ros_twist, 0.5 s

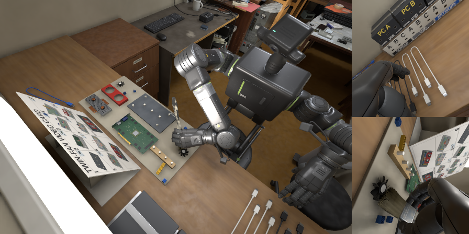R 492 -128 863, -29 -66 -69, 92 -40 0, 33, tips 15 23 124, 20 71 125, 4 70 125, -13 67 122, -28 68 109. L 421 281 957, 0 0 -100, -100 0 0, 96, tips 15 12 123, 21 -106 124, 4 -106 125, -13 -107 122, -28 -104 102. Base. Camera 829 60 1531, -48 -33 -81, -66 75 9

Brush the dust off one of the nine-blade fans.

right_twist: {linear: {x: 0.019, y: -0.003, z: 0.070}, angular: {x: 0.29, y: -0.12, z: 0.00}}
right_gripper: {position: 0.017}
right_thumb: {thumb_x: 0.000, thumb_y: -0.002, thumb_z: 0.002}
right_index: {index_x: 0.000, index_y: 0.000, index_z: 0.000}
right_middle: {middle_x: 0.000, middle_y: 0.000, middle_z: 0.000}
right_ring: {ring_x: 0.000, ring_y: 0.000, ring_z: 0.000}
right_little: {little_x: 0.000, little_y: 0.000, little_z: 0.000}
left_twist: {linear: {x: -0.001, y: 0.001, z: 0.000}, angular: {x: 0.00, y: 0.00, z: 0.00}}
left_gripper: {position: 0.096}
left_thumb: {thumb_x: 0.000, thumb_y: 0.000, thumb_z: 0.000}
left_index: {index_x: 0.000, index_y: 0.000, index_z: 0.000}
left_middle: {middle_x: 0.000, middle_y: 0.000, middle_z: 0.000}
left_ring: {ring_x: 0.000, ring_y: 0.000, ring_z: 0.000}
left_little: {little_x: 0.000, little_y: 0.000, little_z: 0.000}
cmd_vel: {linear: {x: 0.000, y: 0.000}, angular: {z: 0.000}}
